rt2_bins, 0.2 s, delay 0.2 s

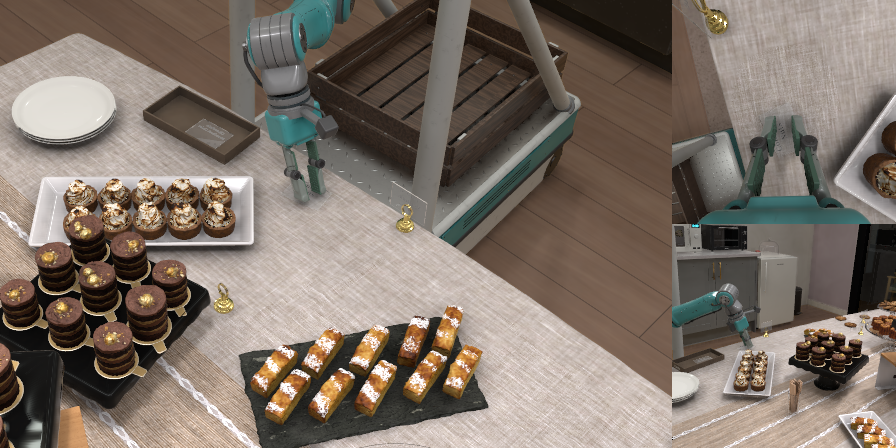R 783 332 770, 9 37 -92, 97 -22 1, 20. Camera 1683 1045 1828, -57 -42 -70, -63 78 5

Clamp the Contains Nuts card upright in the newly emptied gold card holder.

0 119 120 128 131 127 137 202
